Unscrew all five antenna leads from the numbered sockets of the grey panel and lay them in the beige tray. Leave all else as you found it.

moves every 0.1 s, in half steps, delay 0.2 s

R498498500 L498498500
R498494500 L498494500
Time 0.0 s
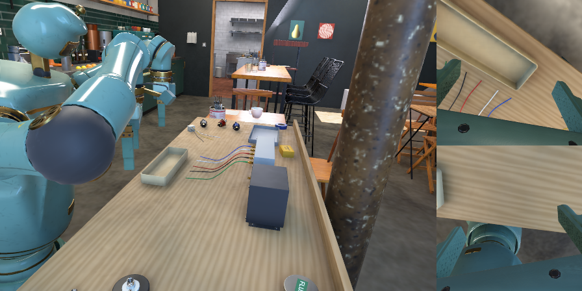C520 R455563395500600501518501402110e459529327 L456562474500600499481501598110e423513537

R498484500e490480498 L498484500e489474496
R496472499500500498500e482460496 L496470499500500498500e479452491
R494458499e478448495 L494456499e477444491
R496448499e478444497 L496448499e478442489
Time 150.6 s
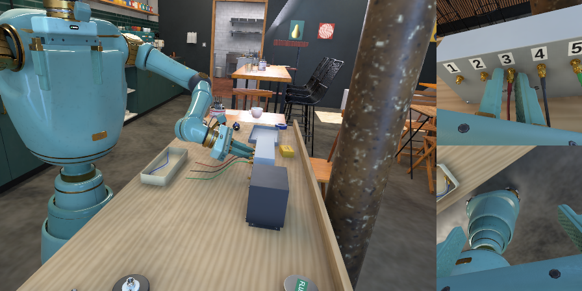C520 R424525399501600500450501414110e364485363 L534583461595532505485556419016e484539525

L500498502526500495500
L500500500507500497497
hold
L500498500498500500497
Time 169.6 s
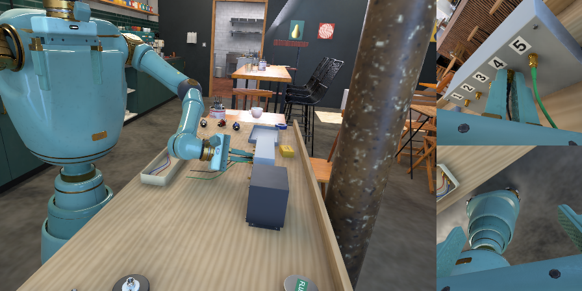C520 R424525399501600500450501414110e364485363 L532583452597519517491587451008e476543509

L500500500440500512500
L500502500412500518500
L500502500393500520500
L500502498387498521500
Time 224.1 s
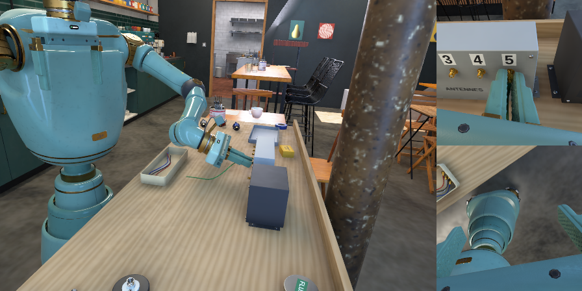C520 R424525400501600500450501414110e364486363 L531583443592538487483507402008e480545520

L498500498389500523500
L498498498393498522500
L498498498412498518500
L500498500438500513508
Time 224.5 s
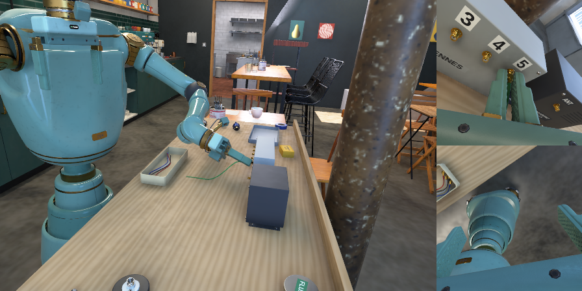C520 R424525400501600500450501414110e364486363 L531583442587529460486437423008e480548532

L500498500465500509500
L500500500
hold
L500500502504498499500
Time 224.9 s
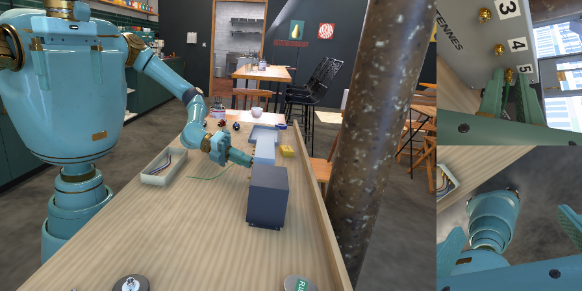C520 R424525399501600500450501414110e364486363 L531582442585518450492411454016e477555538

L500500502524500495500e510484490
L500500500549500490500
L500500502579500484500
L498504502600498481500
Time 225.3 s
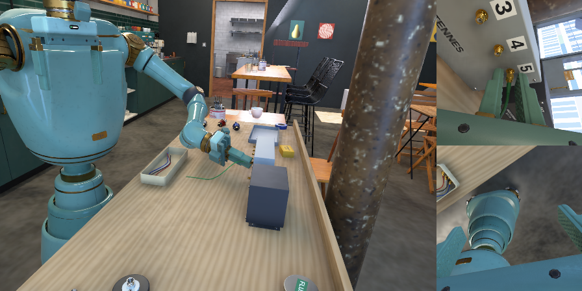C520 R424525399501600500450501414110e364485363 L531583442586521453490418444016e478554538

L499502504609498480500e511464431
L499500504613498479500
L501498504613498479500
L500498502613498479500
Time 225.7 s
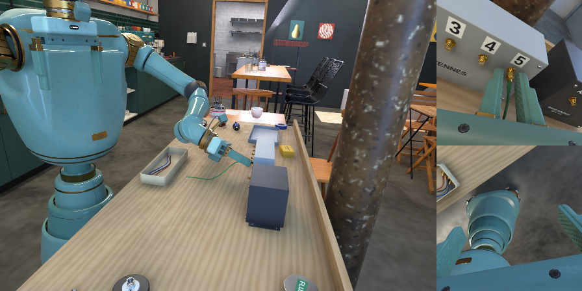C520 R424525399501600500450501414110e364486363 L531583443591537480483489402016e481545523

L500496502613498479500
L499494504609500480500
L497494503590500482500
L498496502562498487495
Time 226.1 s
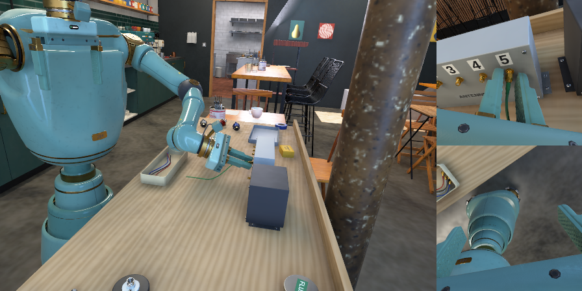C520 R424525399501600500450501414110e364486363 L531583443595531507486560421016e476544510

L498498500534498493500
L498498500511500498496
L498500502500500500497
L500500502
